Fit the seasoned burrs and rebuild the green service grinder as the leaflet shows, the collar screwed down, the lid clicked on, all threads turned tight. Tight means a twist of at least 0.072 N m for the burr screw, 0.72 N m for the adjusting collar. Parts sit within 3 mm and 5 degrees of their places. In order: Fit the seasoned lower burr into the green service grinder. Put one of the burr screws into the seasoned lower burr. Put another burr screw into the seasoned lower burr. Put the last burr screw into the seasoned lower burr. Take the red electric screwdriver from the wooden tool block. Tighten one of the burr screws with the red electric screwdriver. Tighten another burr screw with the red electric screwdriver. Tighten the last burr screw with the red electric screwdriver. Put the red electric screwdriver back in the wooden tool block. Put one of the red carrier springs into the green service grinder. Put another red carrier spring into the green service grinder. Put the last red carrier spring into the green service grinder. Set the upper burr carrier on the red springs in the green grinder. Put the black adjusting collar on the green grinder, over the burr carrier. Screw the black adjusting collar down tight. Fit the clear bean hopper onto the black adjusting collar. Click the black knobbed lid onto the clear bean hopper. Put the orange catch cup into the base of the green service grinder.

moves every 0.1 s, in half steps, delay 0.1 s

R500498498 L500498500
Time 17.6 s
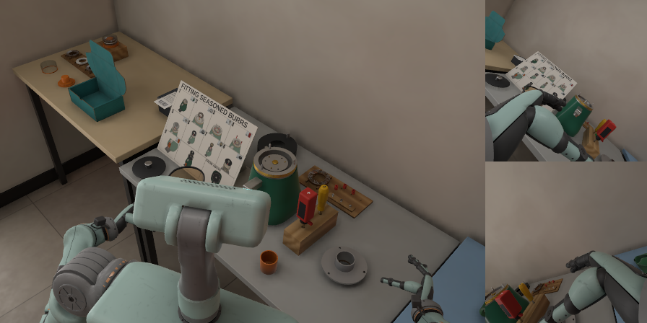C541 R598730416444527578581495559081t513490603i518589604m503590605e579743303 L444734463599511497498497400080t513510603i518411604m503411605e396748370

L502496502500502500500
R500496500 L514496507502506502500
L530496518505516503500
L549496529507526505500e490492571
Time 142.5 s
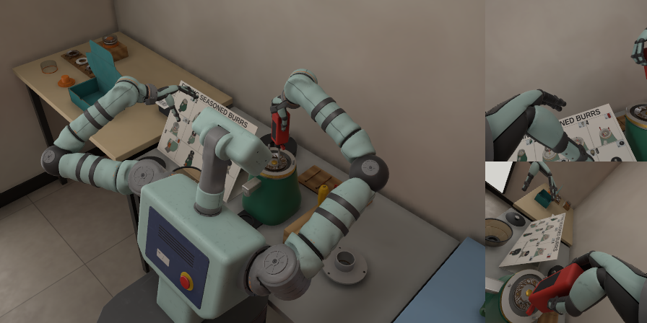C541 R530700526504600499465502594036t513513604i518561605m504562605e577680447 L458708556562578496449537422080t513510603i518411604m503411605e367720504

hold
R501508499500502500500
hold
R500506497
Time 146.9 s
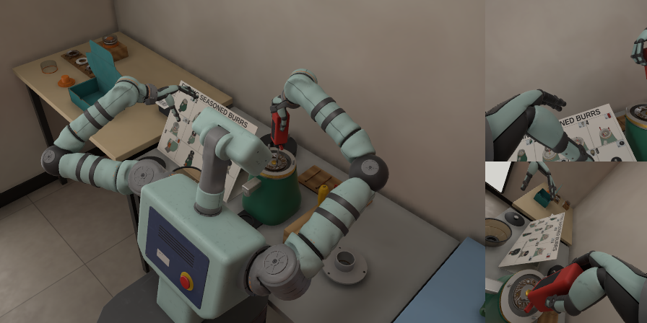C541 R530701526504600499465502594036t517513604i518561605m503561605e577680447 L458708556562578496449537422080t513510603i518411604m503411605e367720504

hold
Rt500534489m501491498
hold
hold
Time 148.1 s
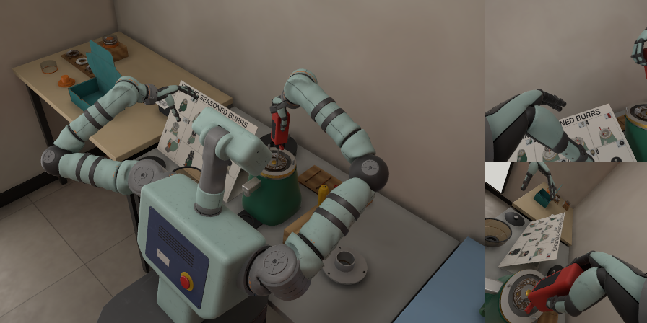C541 R530700526504600500465502594036t515513604i518561605m504562605e577680447 L458708556562578496449537422080t513510603i518411604m503411605e367720504

hold
hold
hold
hold
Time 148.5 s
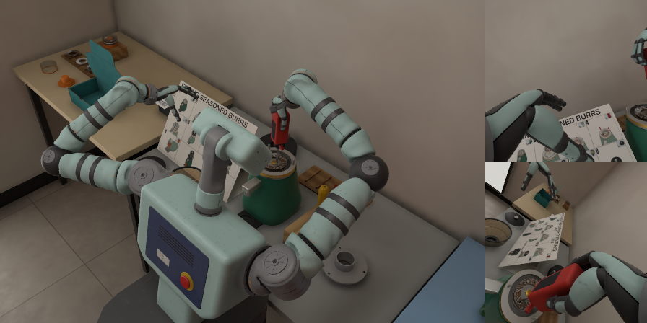C541 R530700526504600499465502594036t515513604i518561605m504562605e577680447 L458708556562578496449537422080t513510603i518411604m503411605e367720504

R501508499
hold
hold
hold
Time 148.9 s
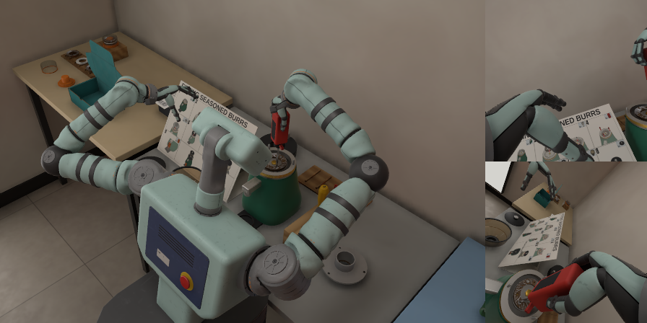C541 R530701526504600500465502594036t515513604i518561605m504562605e577680447 L458708556562578496449537422080t513510603i518411604m503411605e367720504

hold
hold
hold
hold
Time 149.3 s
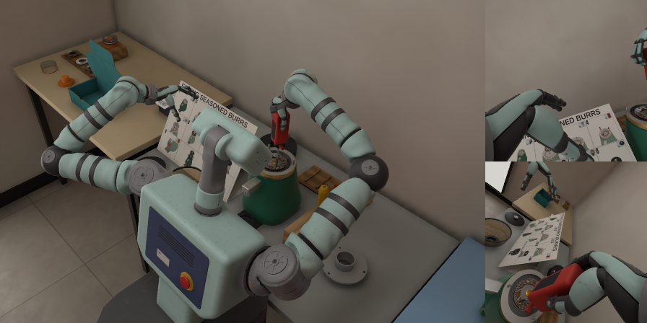C541 R531701526504600500465502594036t515513604i518561605m504562605e577680447 L458708556562578496449537422080t513510603i518411604m503411605e367720504

hold
hold
hold
hold
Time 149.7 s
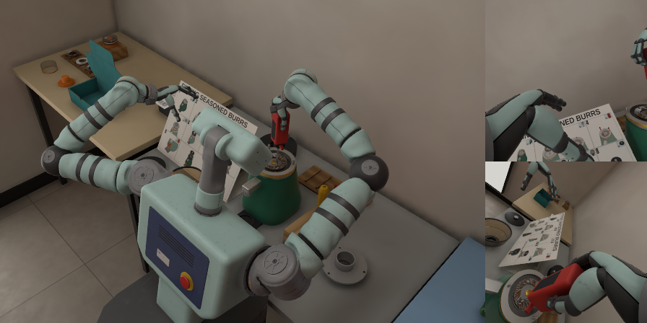C541 R530701526504600500465502594036t515513604i518561605m504562605e577680447 L458708556562578496449537422080t513510603i518411604m503411605e367720504

hold
hold
Rt503534489m500490497
hold
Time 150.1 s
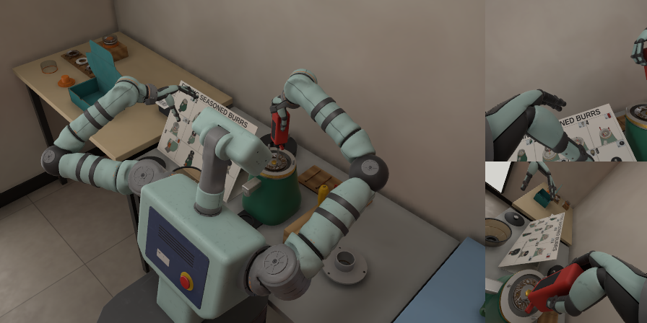C541 R530701526504600500465502594036t515513604i518561605m504562605e577680447 L458708556562578496449537422080t513510603i518411604m503411605e367720504

hold
hold
hold
hold
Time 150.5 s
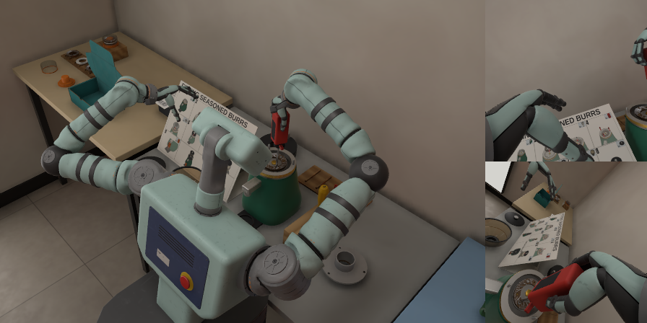C541 R530701526504600499465502594036t516513604i518561605m504562605e577680447 L458708556562578496449537422080t513510603i518411604m503411605e367720504

hold
hold
hold
hold
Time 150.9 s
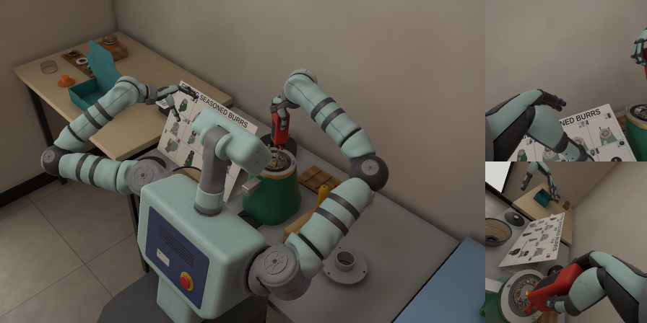C541 R530701526504600499465502594036t516513604i518561605m504562605e577680447 L458708556562578496449537422080t513510603i518411604m503411605e367720504

hold
hold
hold
hold
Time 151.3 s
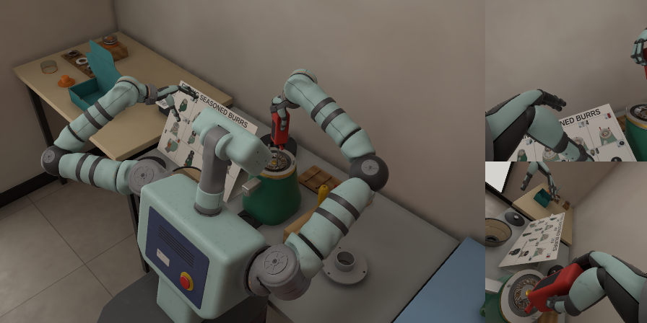C541 R530701526504600499465502594036t516513604i518561605m504562605e577680447 L458708556562578496449537422080t513510603i518411604m503411605e367720504

hold
hold
hold
hold
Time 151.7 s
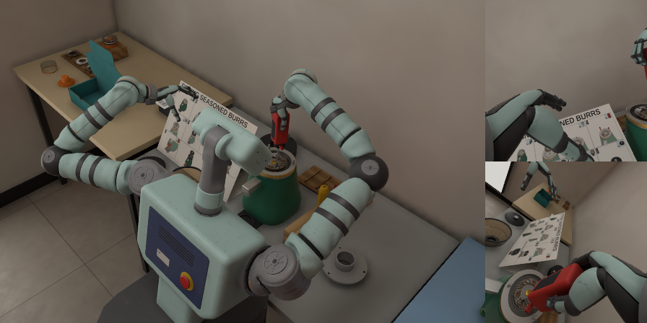C541 R530701526504600499465502594036t516513604i518561605m504562605e577680447 L458708556562578496449537422080t513510603i518411604m503411605e367720504

hold
hold
hold
hold
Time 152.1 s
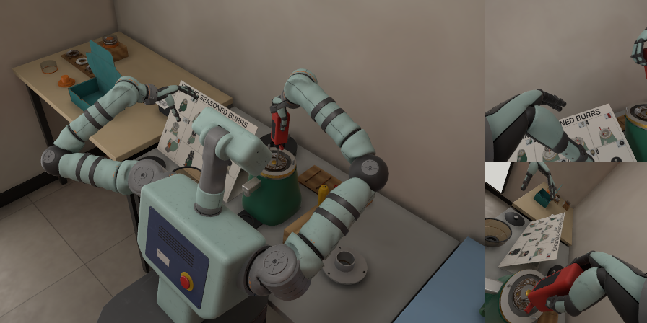C541 R530701526504600499465502594036t516513604i518561605m504562605e577680447 L458708556562578496449537422080t513510603i518411604m503411605e367720504

hold
hold
hold
hold
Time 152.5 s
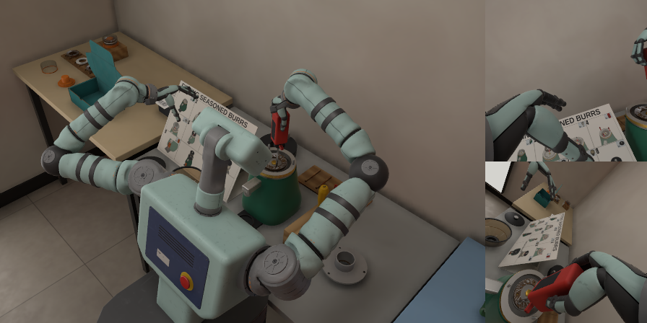C541 R530701526504600499465502594036t516513604i518561605m504562605e577680447 L458708556562578496449537422080t513510603i518411604m503411605e367720504

hold
hold
hold
R500498497
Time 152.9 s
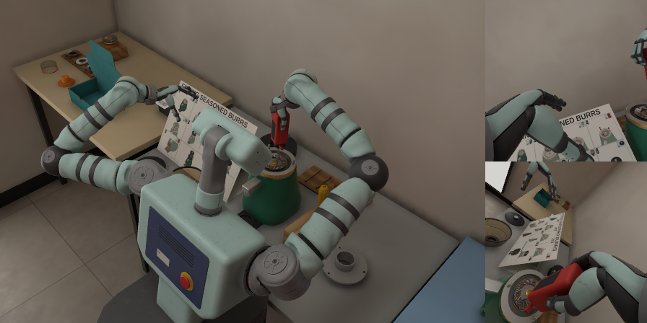C541 R530701526504600499465502594036t516513604i518561605m504562605e577680447 L458708556562578496449537422080t513510603i518411604m503411605e367720504

hold
R503498494
R503498491
R501498493500502500500
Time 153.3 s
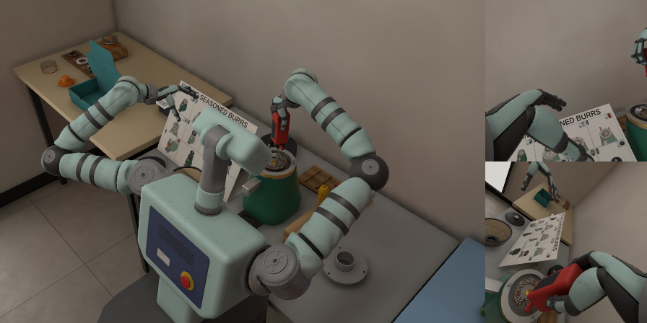C541 R531700526504600499465502594036t516513604i518561605m504562605e577679447 L458708556562578496449537422080t513510603i518411604m503411605e367721504

hold
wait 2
R500500497
R501504496
R501504496
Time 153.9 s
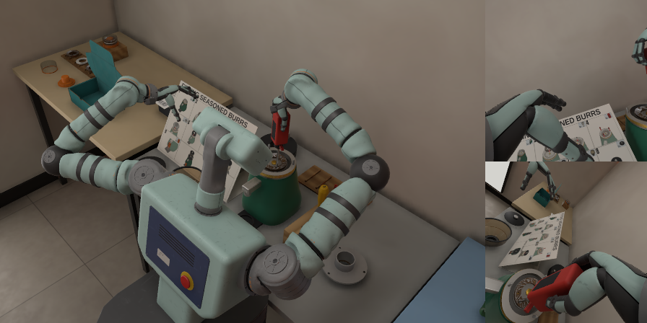C541 R531700526504600499466502594036t516513604i518561605m504562605e577679447 L458708556562578496449537422080t513510603i518411604m503411605e367721504

R500506497
hold
hold
R501504499
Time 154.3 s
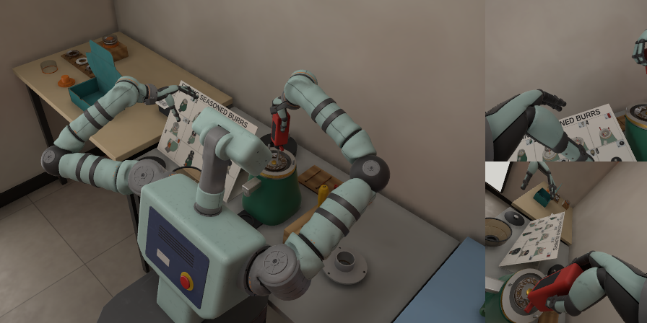C541 R531701526504600499466502594036t516513604i518561605m504562605e577680447 L458708556562578496449537422080t513510603i518411604m503411605e367721504

R501506496
hold
hold
R501506499
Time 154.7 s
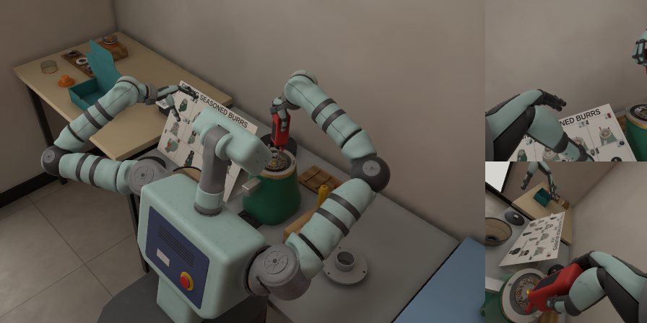C541 R531701526504600499466502594036t516513604i518561605m504562605e578680447 L458708556562578496449537422080t513510603i518411604m503411605e367721504

hold
hold
hold
hold
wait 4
